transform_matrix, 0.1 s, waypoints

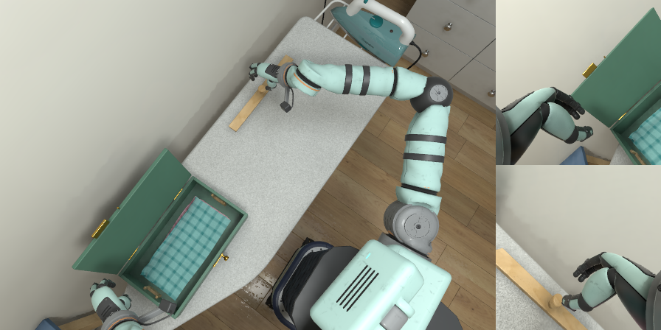R 645 -372 965, 21 0 -98, 98 -3 21, 36, tips 12 15 105, 18 63 105, 3 64 105. L 578 261 1142, 14 0 -99, -99 0 -14, 24, tips 13 -21 105, 18 -57 106, 4 -58 105. Base. Camera 391 49 1921, 15 -20 -97, -83 -56 -1
right matrix: 0.035 0.978 0.206 0.645 0.999 -0.035 -0.004 -0.372 0.003 0.206 -0.979 0.965; gripper: 0.036; thumb: 0.012 0.015 0.105; index: 0.018 0.063 0.105; middle: 0.003 0.064 0.105
left matrix: -0.005 -0.990 0.140 0.578 -1.000 0.005 -0.003 0.261 0.002 -0.140 -0.990 1.142; gripper: 0.024; thumb: 0.013 -0.021 0.105; index: 0.018 -0.057 0.106; middle: 0.004 -0.058 0.105
base: 0.000 0.000 0.000

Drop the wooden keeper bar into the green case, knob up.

right matrix: 0.007 0.967 0.255 0.647 1.000 -0.007 -0.004 -0.380 -0.002 0.255 -0.967 0.952; thumb: 0.013 0.015 0.105; middle: 0.003 0.063 0.105
left matrix: -0.011 -0.989 0.151 0.578 -1.000 0.010 -0.005 0.262 0.003 -0.151 -0.989 1.141; middle: 0.003 -0.057 0.105
base: 0.000 0.001 0.000
